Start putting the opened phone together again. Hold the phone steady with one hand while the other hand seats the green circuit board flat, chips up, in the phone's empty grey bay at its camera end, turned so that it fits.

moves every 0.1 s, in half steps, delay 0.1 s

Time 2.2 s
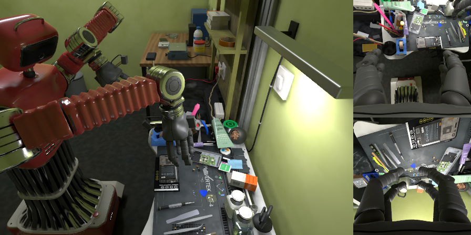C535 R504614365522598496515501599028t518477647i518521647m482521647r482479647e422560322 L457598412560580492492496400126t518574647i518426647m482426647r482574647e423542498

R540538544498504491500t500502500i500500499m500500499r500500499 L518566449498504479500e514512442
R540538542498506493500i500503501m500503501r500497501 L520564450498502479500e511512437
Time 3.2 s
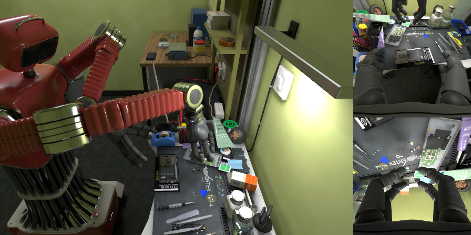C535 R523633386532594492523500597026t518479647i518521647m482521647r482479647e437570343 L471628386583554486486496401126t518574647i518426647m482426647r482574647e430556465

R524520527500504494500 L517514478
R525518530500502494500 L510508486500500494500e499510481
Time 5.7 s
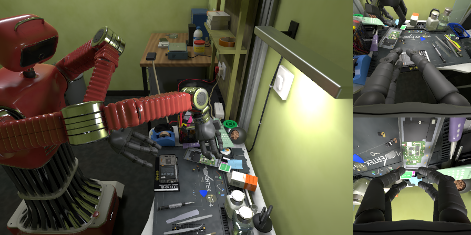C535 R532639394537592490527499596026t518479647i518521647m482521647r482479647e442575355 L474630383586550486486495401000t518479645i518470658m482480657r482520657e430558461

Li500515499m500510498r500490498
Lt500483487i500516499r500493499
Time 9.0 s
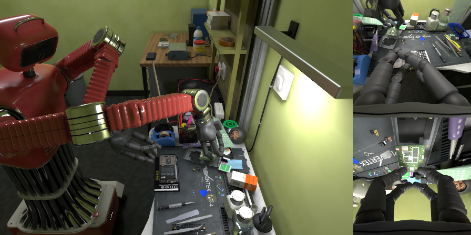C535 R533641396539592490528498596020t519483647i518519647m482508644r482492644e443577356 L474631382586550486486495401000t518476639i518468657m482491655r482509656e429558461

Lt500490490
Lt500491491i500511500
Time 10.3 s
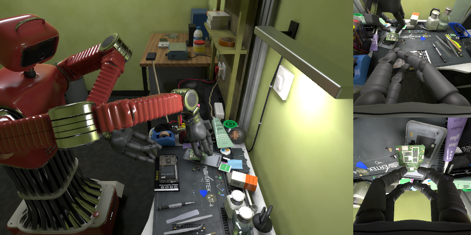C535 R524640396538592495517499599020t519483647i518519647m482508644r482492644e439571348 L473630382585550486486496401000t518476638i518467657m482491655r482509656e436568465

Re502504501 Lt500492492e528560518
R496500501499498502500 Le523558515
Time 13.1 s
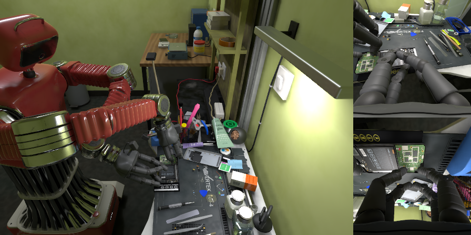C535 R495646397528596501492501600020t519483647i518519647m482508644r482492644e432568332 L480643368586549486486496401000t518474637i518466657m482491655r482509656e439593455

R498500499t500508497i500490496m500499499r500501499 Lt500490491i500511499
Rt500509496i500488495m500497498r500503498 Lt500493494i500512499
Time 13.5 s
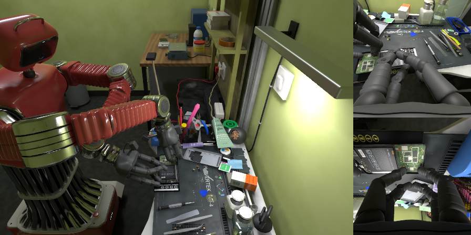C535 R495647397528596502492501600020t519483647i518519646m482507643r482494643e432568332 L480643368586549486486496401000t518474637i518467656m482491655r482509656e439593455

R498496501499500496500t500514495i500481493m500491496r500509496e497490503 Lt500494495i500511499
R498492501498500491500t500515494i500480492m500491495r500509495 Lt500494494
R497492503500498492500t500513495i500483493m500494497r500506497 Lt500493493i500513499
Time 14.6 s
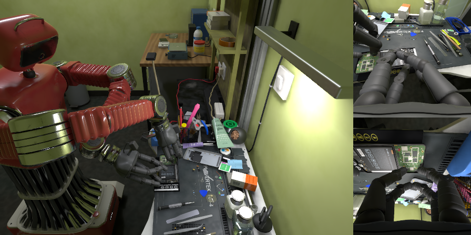C535 R495646398532595502491501600020t519483647i518519646m482507644r482493643e431567332 L480643368586549486486496401000t518474637i518467656m482492656r482509656e439593455

R498498499 Li500511499m500498500
Lt500493494m500496500
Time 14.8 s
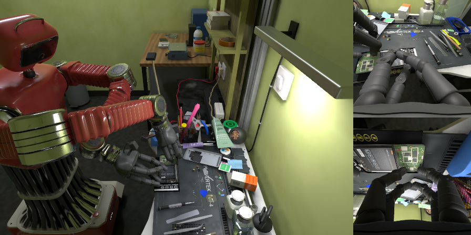C535 R495646398532595502491501600020t519483647i518519646m482508644r482492644e431567332 L480643368586550486486496401000t518474637i518467656m482495655r482509656e439593455

Lt500495495i500511500m500494501
Lt500495494i500514499m500493501
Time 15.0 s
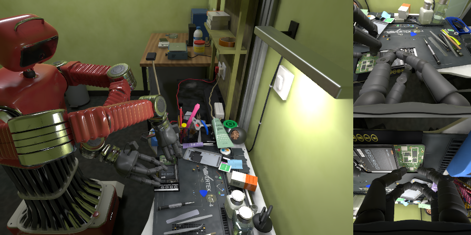C535 R495646398532595502491501600020t519483647i518519646m482508644r482492644e431567332 L480643368586550486486496401000t518474637i518467656m482495655r482510656e439593455

R501498498 Li500512500m500493501
Li500511500m500492500
R500498500 Lt500494495i500511499
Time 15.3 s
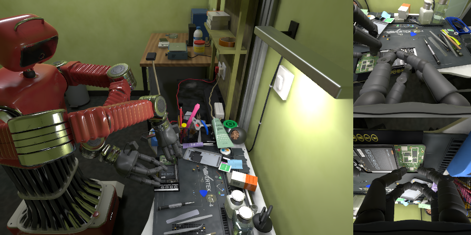C535 R495646397532595502491501600020t519483647i518519646m482508644r482492644e431567332 L480643368586550486486495401000t518475637i518467657m482494655r482510656e439593455

Lm500492500
Lt500493494i500510499m500494500
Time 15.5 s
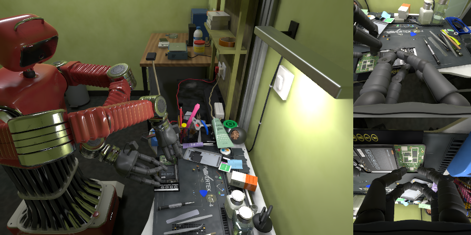C535 R495646397532595502491501600020t519483647i518519646m482508644r482492644e431567332 L480643368586550486486495401000t518475637i518468656m482491654r482509656e439593455

R498500501 Lm500496500
Lt500492493i500511500m500496500
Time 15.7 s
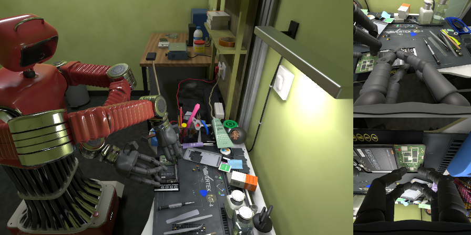C535 R495646397532595502491501600020t519483647i518519646m482508644r482492644e431567332 L480643368586550485486495401000t518475637i518467656m482490654r482509656e439593455

Rt500505498i500493498m500502501r500498501 Li500512499m500496501
Rt500501499i500497499m500507502r500493502 Lt500494494i500511500m500497501
Rt500498499i500501500m500511502r500489502 Li500511499
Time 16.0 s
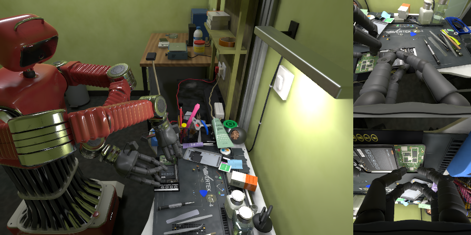C535 R495646398532595502491501600020t519482647i518519646m482508644r482492644e431567332 L480643368586550485486495401000t518474637i518467657m482490654r482509656e439593455

Rm500510502r500490502 Lt500492494
Rt500498500 Li500512499m500498502
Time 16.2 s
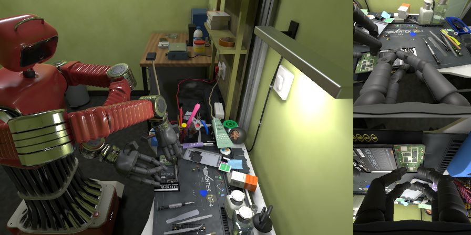C535 R495646398532595502491501600021t519481646i518518646m482515646r482485646e431567332 L480643368586550485486495401000t518475637i518467657m482490654r482509656e439593455

Ri500502501 Lt500493494i500511499
Ri500503501 Lt500491492i500513498
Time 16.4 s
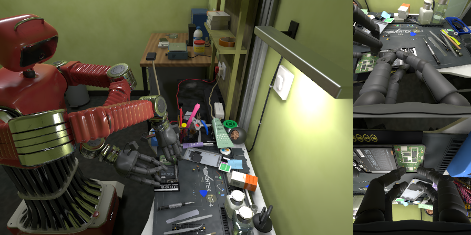C535 R495646398532595502491501600021t519480646i518518646m482519646r482481646e431567332 L480643368586550485486495401000t518474637i518467656m482490655r482509656e439593455

R499498502m500501500r500499500 Lt500494495i500511499m500499501
R499498504 Lt500494495i500512499
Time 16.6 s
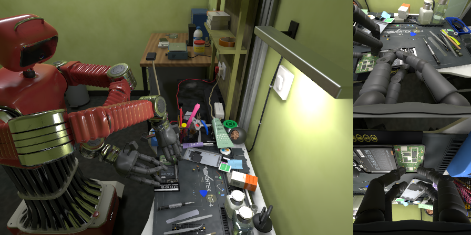C535 R495646398532595502491501600022t519480647i518518646m482519647r482481647e431567332 L480643368586550486486495401000t518473637i518467656m482490655r482509656e439593455

Ri500504501 Lm500499501
R499498504i500505502 Lt500495495
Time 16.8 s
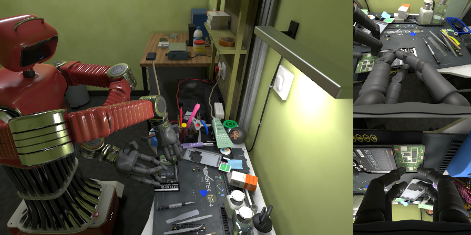C535 R495646398532595502491501600021t519480647i518517646m482520647r482480647e431567332 L480643368586550486486496401000t518473637i518466656m482490656r482509656e439593455

Li500512500m500498501
Ri500506502 Lm500497501
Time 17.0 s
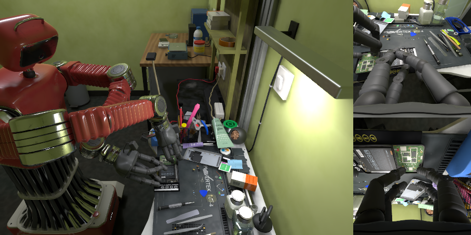C535 R495646398532595502491501600021t519480647i518517646m482520647r482480647e431567332 L480643368586550486486496401000t518473637i518466656m482490656r482509656e439593455

R499500498i500507502 Lt500495495
R499500496i500507502 Li500513499m500498500
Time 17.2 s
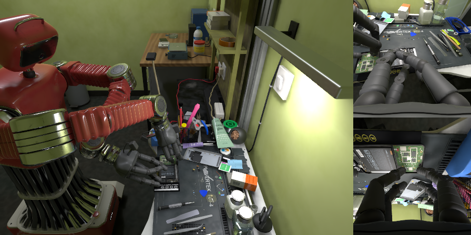C535 R495646398532595502491501600021t519480647i518517646m482520647r482480647e431567332 L480643368586549486486496401000t518474637i518466657m482490656r482509656e439593455

R499500496i500507502 Li500511499
R499500496 Li500511499m500496500
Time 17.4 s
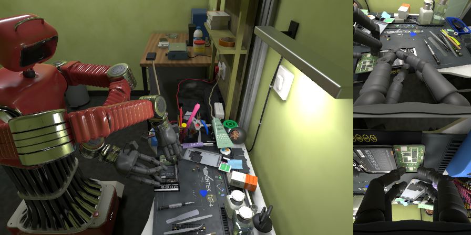C535 R495646398532595502491501600023t519480647i518519646m482520647r482480647e431567332 L480643368586549486486496401000t518474637i518467656m482489656r482509656e439593455

Ri500506502 Lt500494495i500513499m500499500
Li500511499m500500499
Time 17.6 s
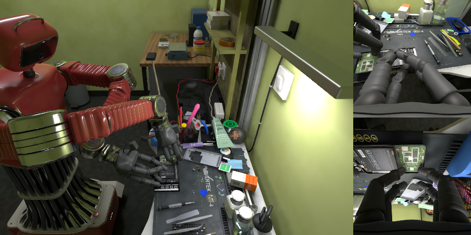C535 R495646397532595502491501600024t519480647i518520647m482520647r482480647e431567331 L480643368586549486486496401000t518474637i518467656m482489656r482509656e439593455

R501500498 Lm500501500
R500500500 Li500513499
R499500504t500499500i500506501m500502500r500498500 Lt500493494i500511499m500499500
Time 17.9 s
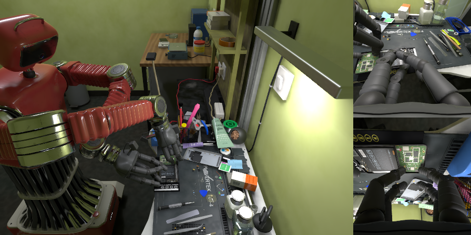C535 R495646397532595502491501600025t519480647i518521647m482520647r482480647e431567331 L480643368586549486486496401000t518474637i518467656m482489656r482509656e439593455

R499498504 Lm500501500
R499496502 Li500511500m500502500
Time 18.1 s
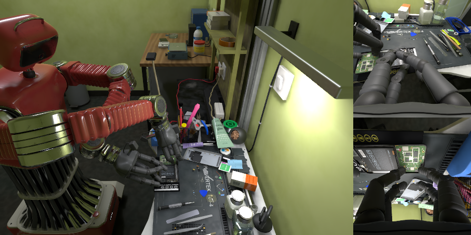C535 R495646398532595502491501600024t519479647i518520646m482521647r482479647e431567332 L480643368586549486486496401000t518474637i518467656m482489656r482509656e439593455

R499490502i500507501 Li500511500m500502500
R499486502i500507501 Lm500502500
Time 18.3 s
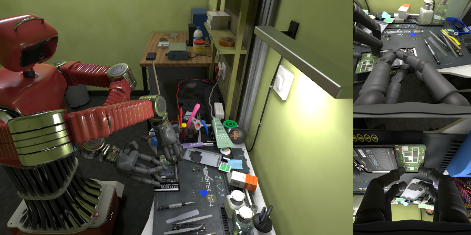C535 R495646398532595502491501600027t519479647i518522647m482521647r482479647e431567332 L480643368586549486486496401000t518474637i518466657m482490656r482509656e439593455

R500488500
Ri500501500
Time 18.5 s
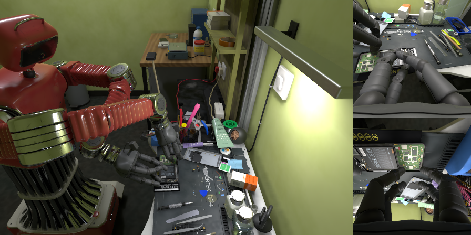C535 R495644398532595502491501600031t519479647i518526647m482522647r482478647e431566332 L480643368586549486486496401000t518474637i518466657m482490656r482509656e439593455

Ri500496499 Li500513499m500499500
Ri500495499 Li500512499
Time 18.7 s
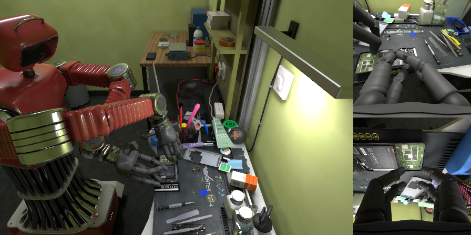C535 R495644398532595502491501600031t519479647i518526647m482522647r482478647e431566332 L480643368586549486486496401000t518474637i518466657m482490656r482509656e439593455

R498496499 Li500513498
R498492499 Lt500493495i500511499m500501499
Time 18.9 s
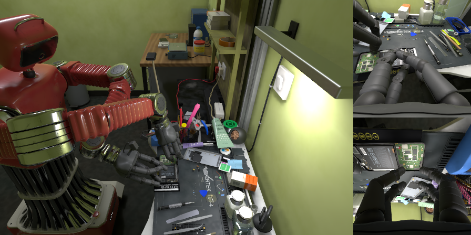C535 R495644398532595502491501600027t519479647i518523647m482522647r482478647e431566332 L480643368586549486486496401000t518474637i518467656m482490656r482509656e439593455

R500484500t500498500i500501500m500501500r500499500 Li500513498m500502499
R500472500t500495500i500504500m500505500r500495500 L500496500t500494495i500511499
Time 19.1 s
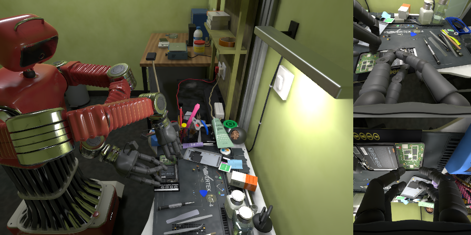C535 R495643398532595502491501600027t519479647i518522647m482522647r482478647e431566332 L480643368586550486486496401000t518473637i518466656m482490655r482509656e439593455

R499458498t500492500i500508500m500508500r500492500 L498490499m500503499
R498436493t500490500i500510500m500511500r500489500 L493480502t500495494i500512500m500503499
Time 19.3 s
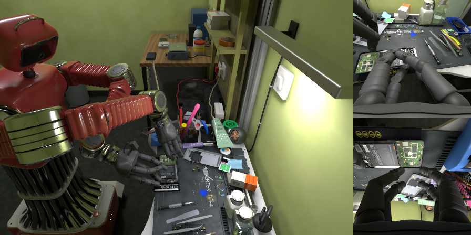C535 R495640398532595502491501600035t519474647i518525647m482525647r482475647e430564331 L480642368586550486486496401000t518473637i518466656m482491655r482509656e439592455

R499416489t500489500i500511500m500511500r500489500 L486470505m500500501
R499404487e476464496 L473462509i500512500m500499501
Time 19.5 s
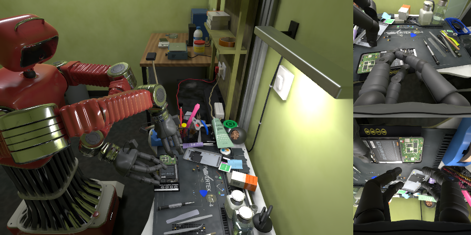C535 R495631397533595502491501600048t519468647i518532647m482532647r482468647e428562330 L478640368585550486486495401000t518473636i518466656m482492655r482509656e439591456

R498406485t500496500e477462500 L457458513
R499422489 L448456517m500499500
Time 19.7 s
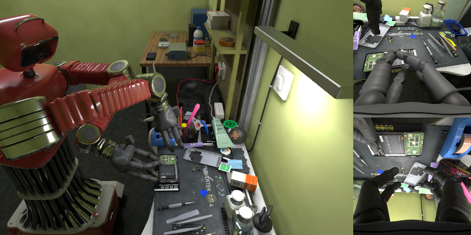C535 R495622395532595502491501600055t519464647i518536647m482535647r482465647e425558330 L474636370585550485486495401000t518474636i518466656m482492656r482509656e439588457

R498442493 L445456518m500498500
R499470496 L455464514t500494495i500513499
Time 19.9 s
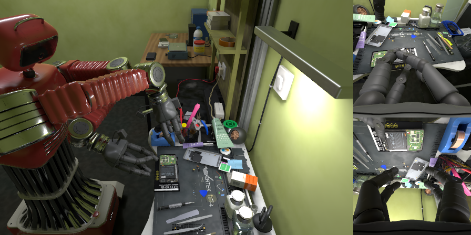C535 R495615394532595502491501600056t519464647i518536647m482536647r482464647e424556330 L469631372586550485486495401000t518474636i518466656m482494655r482509656e439585458

L468476510i500511499
L482486505i500512499m500497501
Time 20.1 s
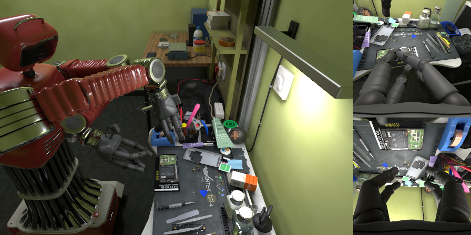C535 R495614394532595502491501600056t519464647i518536647m482536647r482464647e424555330 L465629373586550485486495401000t518474637i518467656m482495655r482509656e438583458

Lt500492494i500513498
Lt500491492i500512499
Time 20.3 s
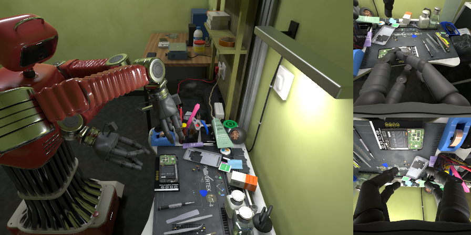C535 R495614394532595502491501600056t519464647i518536647m482536647r482464647e424555330 L465628373586550485486495401000t518474637i518467656m482494655r482509656e438583458

Lt500493494i500511499m500495501
Lm500497501
Lt500496496m500497500
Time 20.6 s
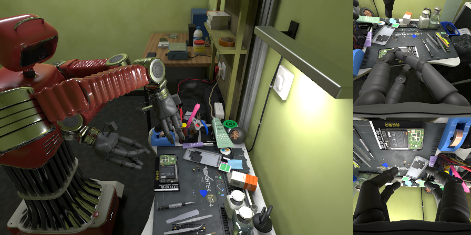C535 R495614394532595502491501600056t519464647i518536647m482536647r482464647e424555330 L465628373586550486486495401000t518473636i518466656m482492656r482509656e438583458

Lm500496500
Lm500498500
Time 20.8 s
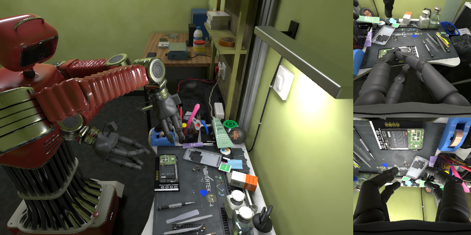C535 R495614394532595502491501600056t519464647i518536647m482536647r482464647e424555330 L465628373586550486486495401000t518473637i518466656m482491656r482509656e438583458

Lm500499500
Lt500495495i500511500m500501500
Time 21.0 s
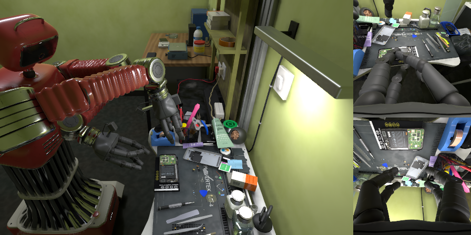C535 R495614394532595502491501600056t519464647i518536647m482536647r482464647e424555330 L465628373586550486486495401000t518473637i518466656m482489656r482509656e438583458

hold
hold
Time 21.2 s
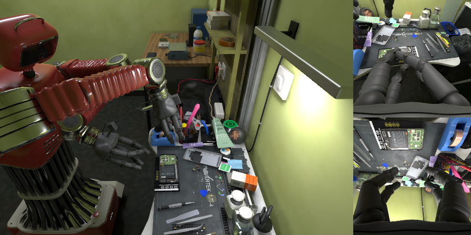C535 R495614394532595502491501600056t519464647i518536647m482536647r482464647e424555330 L465628373586550486486495401000t518473636i518466656m482490656r482509656e438583458

Li500512500
Li500511499
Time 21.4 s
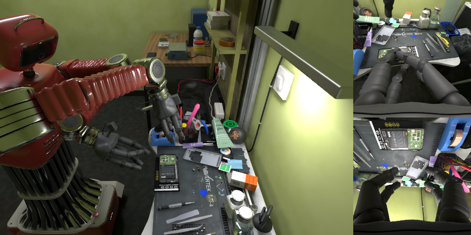C535 R495614394532595502491501600056t519464647i518536647m482536647r482464647e424555330 L465628373586550486486495401000t518474637i518466656m482490656r482509656e438583458

hold
Lt500493494
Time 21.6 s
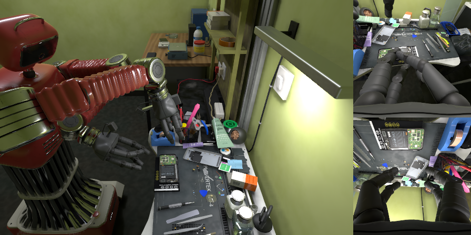C535 R495614394532595502491501600056t519464647i518536647m482536647r482464647e424555330 L465628373586550486486495401000t518474637i518467656m482490656r482509656e438583458

Li500511499
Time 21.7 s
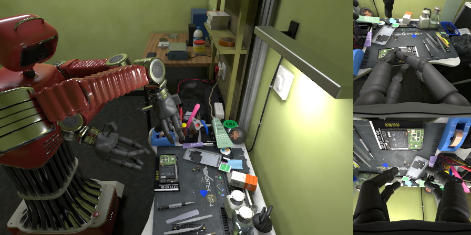C535 R495614394532595502491501600056t519464647i518536647m482536647r482464647e424555330 L465628373586550486486495401000t518474637i518467656m482490656r482509656e438583458

hold
Lt500493495i500512499
Lt500494495i500511499
Lt500493495
Lt500495496
hold
Lt500496495
Li500512500
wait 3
Li500513499
Lt500492494i500511499
Lt500494495
Li500512498
Lt500494495i500511499
Lt500493495i500513498
done
